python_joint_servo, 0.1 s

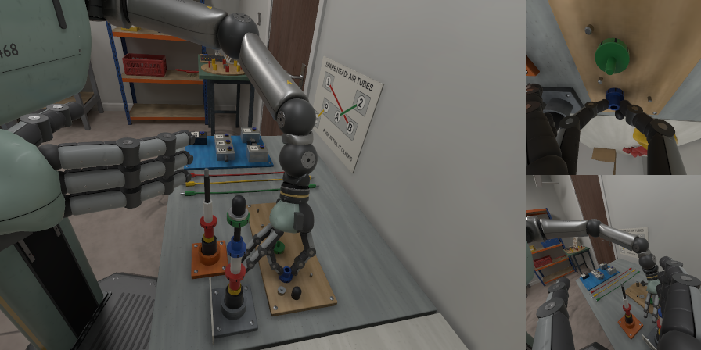R joints -17 40 40 139 -67 36 157, 368 -189 372, 30 95 -7, 94 -30 -12, 126, tips 0 -75 145, 23 74 147, 0 74 147, -23 74 147. L joints 81 10 -109 70 -43 10 -16, 592 -77 42, 4 -45 -89, 98 18 -5, 12, tips 0 17 144, 23 -98 133, 0 -13 146, -23 -96 135. Torso joints 775. Base. Camera 531 -424 503, -3 83 -56, 99 9 9
right.servo_j([-0.298, 0.698, 0.706, 2.418, -1.168, 0.630, 2.749])
right.gripper.move(0.126)
right.move_thumb(0.000, -0.075, 0.145)
right.move_index(0.023, 0.074, 0.147)
right.move_middle(0.000, 0.074, 0.147)
right.move_ring(-0.023, 0.074, 0.147)
left.servo_j([1.420, 0.182, -1.901, 1.213, -0.756, 0.176, -0.285])
left.gripper.move(0.012)
left.move_thumb(0.000, 0.017, 0.144)
left.move_index(0.023, -0.098, 0.133)
left.move_middle(0.000, -0.013, 0.146)
left.move_ring(-0.023, -0.096, 0.135)
torso.move(0.775)
base.move(0.000, 0.000, 0.000)

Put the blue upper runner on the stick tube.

left.servo_j([1.429, 0.186, -1.895, 1.225, -0.764, 0.175, -0.279])
left.gripper.move(0.000)
left.move_thumb(0.000, 0.004, 0.140)
left.move_index(0.023, -0.091, 0.138)
left.move_middle(0.000, 0.004, 0.138)
left.move_ring(-0.023, -0.091, 0.139)
